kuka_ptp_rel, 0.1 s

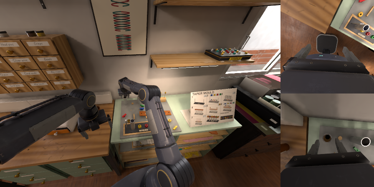R joints 0 59 0 48 -28 55 21, 725 -246 132, 33 -7 -94, -20 -98 0, 54. L joints -39 23 -1 97 -16 74 44, 377 21 276, 0 0 -100, 0 -100 0, 110. Torso joints 533. Base. Camera 49 -42 737, 68 -37 -63, -48 -88 0

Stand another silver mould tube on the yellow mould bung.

R: PTP_REL {A1 0.25, A2 1.13, A3 -0.05, A4 -0.74, A5 0.00, A6 -0.46, A7 -0.08}
L: PTP_REL {A1 0.02, A2 0.03, A3 -0.01, A4 -0.05, A5 0.01, A6 0.02, A7 -0.03}
